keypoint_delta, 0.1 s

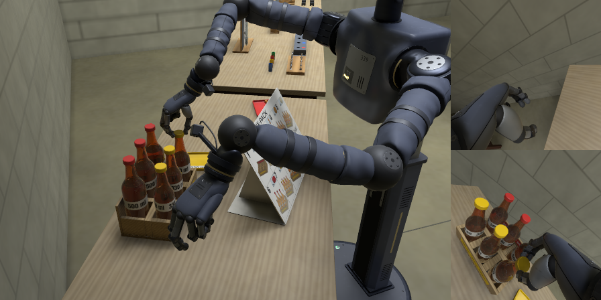R -160 660 1132, 0 100 0, -97 0 -24, 25, tips 15 25 124, 23 65 125, 6 66 125, -10 43 56, -22 42 51. L -73 590 607, 0 100 0, 75 0 66, 44, tips 15 -17 125, 24 -76 126, 7 -77 125, -10 -40 66, -21 -39 59. Base. Camera 903, -1 54 84, 100 2 0

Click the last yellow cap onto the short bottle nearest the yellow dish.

R500501500486501497515501504t501517495i499492498m500490496r500500500l500500500 L500500500503500503496500497t500501500i500500500m500500500r500500499l500500500 B500500500
